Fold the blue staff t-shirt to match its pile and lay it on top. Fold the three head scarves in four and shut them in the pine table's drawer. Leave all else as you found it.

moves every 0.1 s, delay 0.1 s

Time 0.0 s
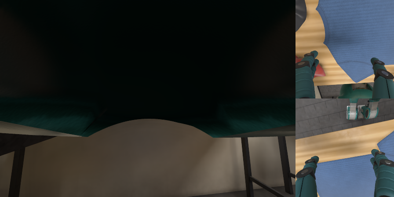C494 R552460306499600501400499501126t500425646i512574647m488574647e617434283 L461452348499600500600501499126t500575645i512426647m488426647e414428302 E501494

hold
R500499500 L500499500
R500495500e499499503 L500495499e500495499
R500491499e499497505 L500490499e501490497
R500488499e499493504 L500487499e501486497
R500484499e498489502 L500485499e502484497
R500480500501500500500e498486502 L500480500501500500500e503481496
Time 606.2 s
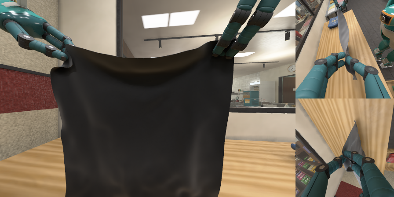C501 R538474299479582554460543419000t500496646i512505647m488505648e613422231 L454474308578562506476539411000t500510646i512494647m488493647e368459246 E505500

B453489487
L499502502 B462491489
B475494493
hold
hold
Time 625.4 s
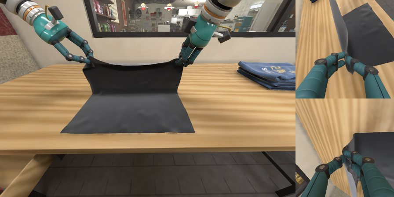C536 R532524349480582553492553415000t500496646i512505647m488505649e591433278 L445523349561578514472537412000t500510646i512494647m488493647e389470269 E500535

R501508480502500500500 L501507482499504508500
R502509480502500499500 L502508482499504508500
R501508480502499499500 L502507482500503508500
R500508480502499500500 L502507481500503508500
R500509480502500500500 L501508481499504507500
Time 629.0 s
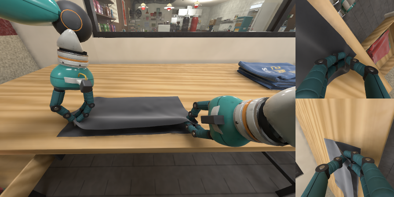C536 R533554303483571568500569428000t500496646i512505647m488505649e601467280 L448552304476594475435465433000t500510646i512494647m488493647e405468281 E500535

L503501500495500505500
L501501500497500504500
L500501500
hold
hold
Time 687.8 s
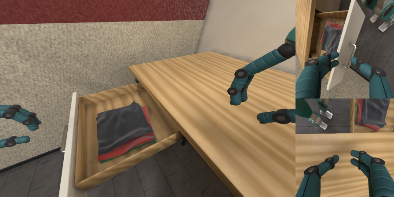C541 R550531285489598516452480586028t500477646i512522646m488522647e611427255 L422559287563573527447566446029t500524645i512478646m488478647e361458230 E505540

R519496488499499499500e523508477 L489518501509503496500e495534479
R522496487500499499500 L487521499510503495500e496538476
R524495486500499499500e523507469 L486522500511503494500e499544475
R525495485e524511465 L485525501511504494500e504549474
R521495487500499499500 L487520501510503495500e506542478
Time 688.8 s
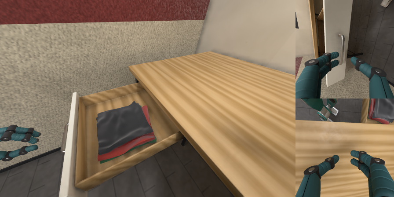C541 R568528274491598515450482585028t500477646i512522646m488522647e629433231 L412575288575554538454584473029t500524645i512478646m488478647e362492212 E505540

hold
E512501
E537503
E563506
E575507
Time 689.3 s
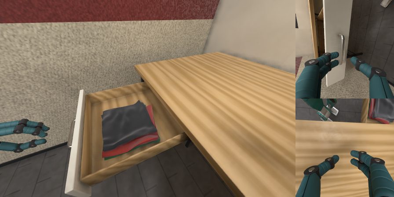C541 R572527268492598516457482589028t500477646i512522646m488522647e629433219 L418575296578554532451584477029t500524645i512478646m488478647e360491225 E510540

E564506
hold
hold
hold
hold
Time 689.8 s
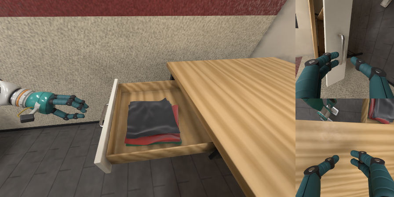C542 R579527249496598517482482597028t500477646i512522646m488522647e622432187 L437574315584554510447584490029t500524645i512478646m488478647e364491261 E525542

hold
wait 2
L502501500500500499500
L504502501e502510497
L508505502501500499500
L510507501501500498500
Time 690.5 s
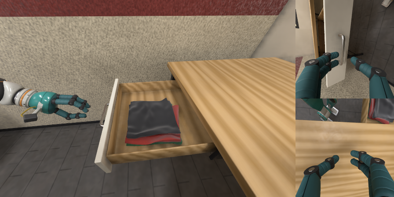C542 R580527249497598517482482597028t500477646i512522646m488522647e622432187 L440575316584553510448585491029t500524645i512478646m488478647e365494261 E525542

L512507502501500497500
L512507502502501498500e506517496
L512507502502501498500e506517495
L512506501501500498500e507516497
L512506502e507514498
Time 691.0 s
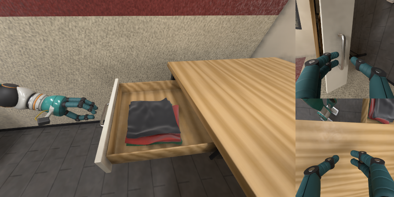C542 R580527249497598517482482597028t500477646i512522646m488522647e622432187 L446579317587549511452587493029t500524645i512478646m488478647e367501260 E525542

L512506502501500499500
L511508501500500499500
L511506502e507511500
L509505501e506511498
L505503501e504508497
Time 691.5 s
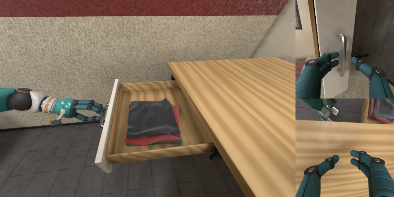C543 R579527249497598517482482597028t500477646i512522646m488522647e621432187 L452582318588547511453588494029t500524645i512478646m488478647e371509259 E525542

L502502501e502504499
Le500500500
hold
hold
Lt500497500i500504500m500505500
Lt500496500i500505500m500506500
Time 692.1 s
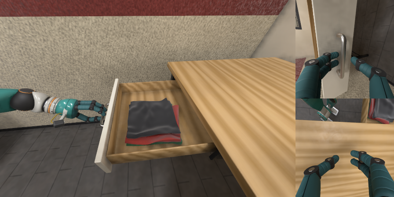C542 R580527249497598517482482597028t500477646i512522646m488522647e622432187 L453583318588547511453588494029t500524645i512478646m488478647e372511259 E525542

Lt500496500
L500500500500500499500t500496500i500505500m500506500
Lt500496500i500505500m500501499
Lt500496500i500505500
Lt500496501i500499500
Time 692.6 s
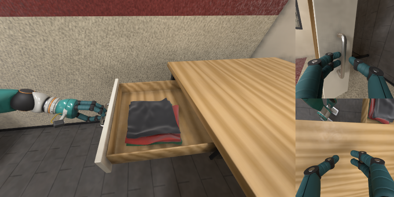C542 R580527249497598517482482597028t500477646i512522646m488522647e622432187 L453582318588546511454589494018t500518645i512483647m488483647e373511259 E525542

Lt500496500
Lt500495500i500499499
Lt500495500m500500501
Lt500495500
Lt500495500
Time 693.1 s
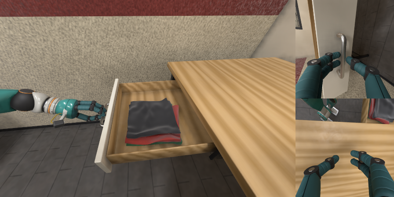C542 R580527249497598517482482597028t500477646i512522646m488522647e622432187 L453583318588546511454589494012t500511646i512482647m488482647e373511259 E525542

Lt500499500m500502499
Lt500493496i500507498m500508497
Lt500486492i500513496m500514495
Lt500481489i500517494m500517494
Li500515494m500516494
Lt500482490i500515494m500516494
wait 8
L502500500
L504500500
L509500501
L515500502
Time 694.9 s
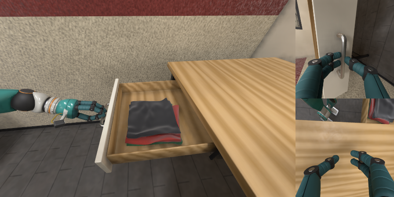C542 R580527249497598517482482597028t500477646i512522646m488522647e622432187 L454583318588546511454589494006t500507644i512484646m488484646e373511259 E525542

L519500502
L520500502
L519500502
L519500503
L519500503
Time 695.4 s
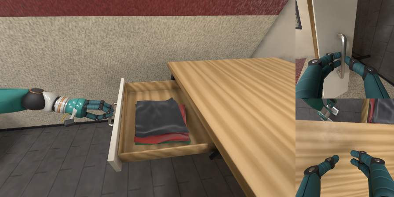C542 R580527249497598517482482597028t500477646i512522646m488522647e622432187 L462583319588546511454589494006t500507644i512484646m488484646e375513261 E525542

L519500503
L520501503
L519501503
L519501503
L519501503500500501500
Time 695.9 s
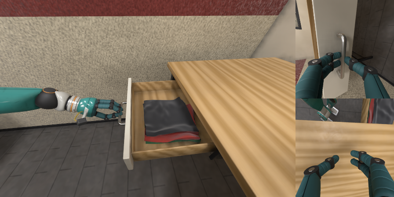C542 R580527249497598517482482597028t500477646i512522646m488522647e622432187 L472583320588546511454589494006t500507644i512484646m488484646e379516265 E525542

L519501503
L518501503
L519501503
L519501504
R500500501 L519501504
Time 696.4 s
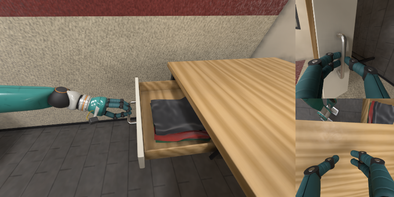C542 R580527249497598517482482597028t500477646i512522646m488522647e622432187 L481583321588547511454588494006t500507644i512484646m488484646e384517270 E525542

L518501504
L518501504
L518501504
L518501504
L519501504
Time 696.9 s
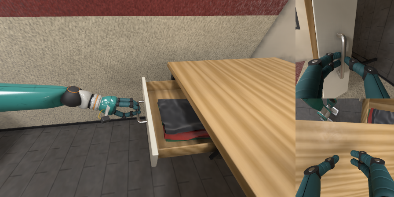C542 R579527249497598517482482597028t500477646i512522646m488522647e622432187 L490583322588547511454588494006t500507644i512484646m488484646e389519274 E525542

L519501504
L518501504
L516501504
L512502504
L507502503
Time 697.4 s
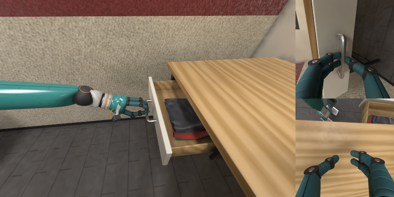C542 R579527249497598517482482597028t500477646i512522646m488522647e622432187 L500583323588547510454588494006t500507644i512484646m488484646e395521279 E525542

hold
hold
L501501502
L504501503
L507502503
L511501504
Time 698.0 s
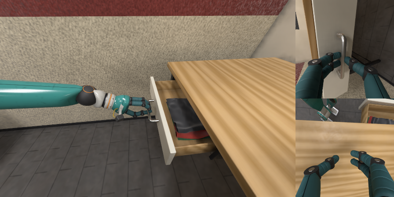C542 R579527249497598517482482597028t500477646i512522646m488522647e622432187 L501583324588547510454588494006t500507644i512484646m488484646e396521279 E525542

L515501504
L518501504
L518501504
L517501504
L517501504
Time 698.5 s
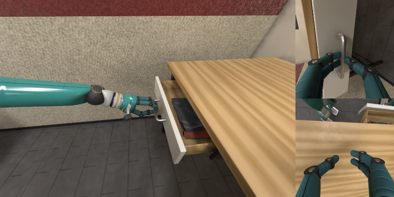C542 R579527249497598517482482597028t500477646i512522646m488522647e622432187 L509582324588547510454588494006t500507644i512484646m488484646e401521283 E525542

L517501504
L517501505
L518501505
L518500505
L517500505
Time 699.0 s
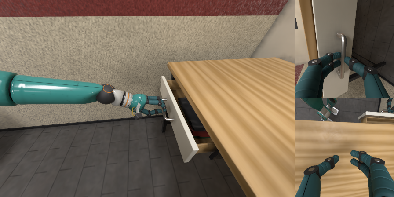C542 R579527249497598517482482597028t500477646i512522646m488522647e622432187 L518582326588547510454588494006t500507644i512484646m488484646e408522286 E525542

L517500504501499500500
L513500504
L509500504
hold
hold
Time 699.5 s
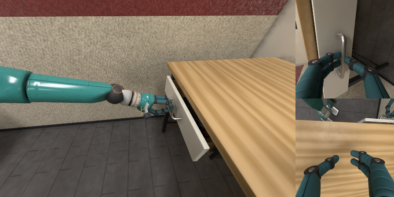C542 R579527249497598517482482597028t500477646i512522646m488522647e622432187 L525582326588547511454588495006t500507644i512484646m488484646e413522289 E525542

L501500503
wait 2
L503500503
L506500503
L507500504
L507500504
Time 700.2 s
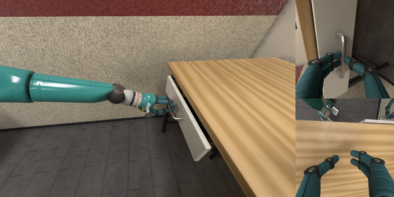C542 R579527249497598517482482597028t500477646i512522646m488522647e622432187 L526582326588547511454588495006t500507644i512484646m488484646e415522290 E525542

L506500504
L506500504
L507500504
L507500504
L507500504
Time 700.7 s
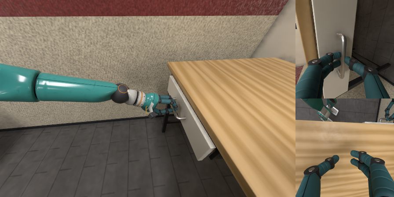C542 R579527249497598517482482597028t500477646i512522646m488522647e622432187 L529582327588547511454588495006t500507644i512484646m488484646e418522290 E525542

L506500504
L506500504
L506500504
L507500504
L507500504
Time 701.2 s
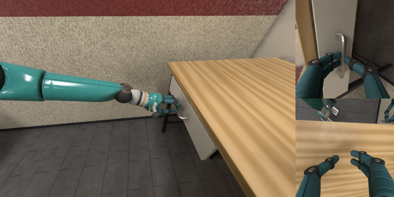C542 R579527249497598517482482597028t500477646i512522646m488522647e622432187 L532582327588547511454588494006t500507644i512484646m488484646e420523291 E525542

L506500504
L506500504500499500500
L506500504
L507500504
L509500504
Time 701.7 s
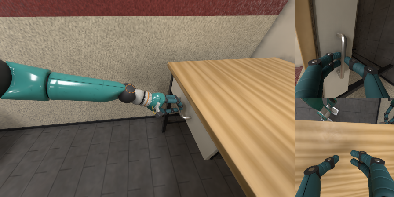C542 R579527249497598517482482597028t500477646i512522646m488522647e622432187 L535582327588547511454588494006t500507644i512484646m488484646e423523292 E525542

L500500500500500500500
hold
L501501501
hold
hold
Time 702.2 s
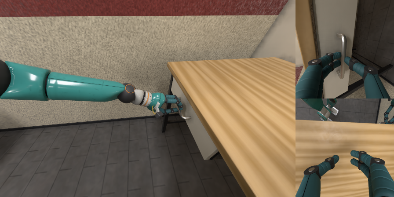C542 R579527249497598517482482597028t500477646i512522646m488522647e622432187 L535582327588547511454588494006t500507644i512484646m488484646e422523292 E525542

Lt500488494i500510497m500511496
Lt500497499i500502499m500503499
Lt500501500i500499500m500499500
Lt500502500i500498500m500498500
Lt500503500i500497500m500497500
Lt500507500i500495500m500495500
Lt500512500i500494500m500495500
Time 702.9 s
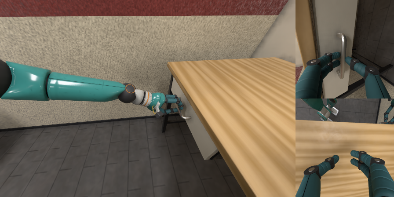C542 R579527249497598517482482597028t500477646i512522646m488522647e622432187 L535583327588547511454588494012t500510645i512481646m488481647e423523292 E525542

Lt500509500i500497500m500498500
Lt500506501i500501501m500501500
Li500503501m500502500
Li500503500
hold
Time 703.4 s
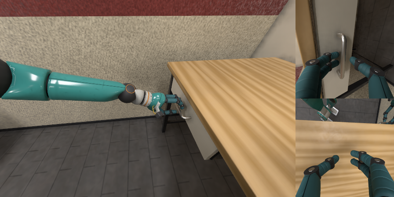C542 R579527249497598517482482597028t500477646i512522646m488522647e622432187 L535583327588547511453588494025t500521645i512479647m488479647e423523292 E525542

hold
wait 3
L496499499t500506500i500494500m500494500
L492497499t500508500i500492500m500492500
L485494498
L480491497
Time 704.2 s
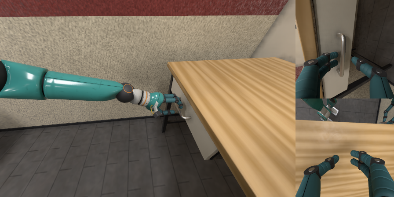C542 R579527249497598517482482597028t500477646i512522646m488522647e622432187 L532581327588547511453588494036t500527646i512475646m488474647e421522292 E525542

L478490497m500499500
L479489497
L479489497500500501500
L480489496499500502500
L481488496499500502500
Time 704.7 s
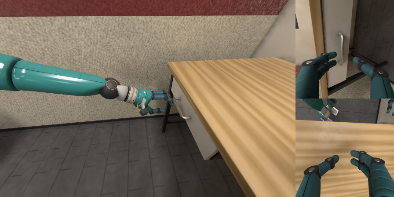C542 R579527249497598517482482597028t500477646i512522646m488522647e622432187 L520576325587548512452588494040t500529646i512472646m488472647e408515293 E525542

L480487496499500502500
L480487496499500502500
L481487496499500502500
L481487495499500503500
L481486495499500503500
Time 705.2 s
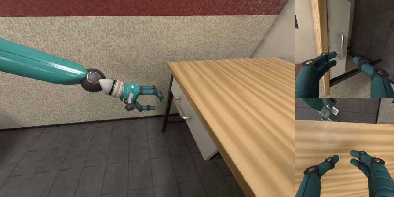C542 R579527249497598517482482597028t500477646i512522646m488522647e622432187 L509569323585552511449585492040t500529646i512472646m488472647e399502297 E525542

L482485495499500502500
L483486494498500502500
L487489496
L492493497500500501500
L496497498500500501500
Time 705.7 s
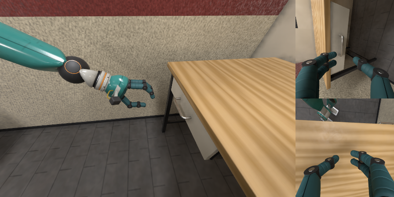C542 R579527249497598517482482597028t500477646i512522646m488522647e622432187 L500563320583555510445583490040t500529646i512472646m488472647e393487300 E525542

hold
hold
hold
hold
hold
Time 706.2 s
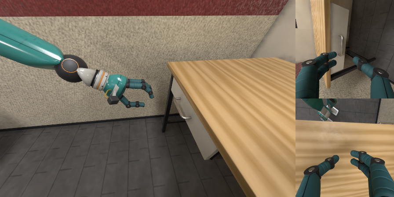C542 R579527249497598517482482597028t500477646i512522646m488522647e622432187 L499562320582556510445583490040t500529646i512472646m488472647e393484301 E525542

hold
hold
hold
hold
hold
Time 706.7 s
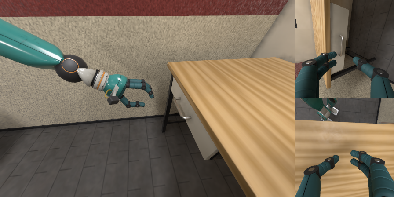C542 R579527249497598517482482597028t500477646i512522646m488522647e622432187 L499562320582556510445583490040t500529646i512472646m488472647e393484301 E525542

done
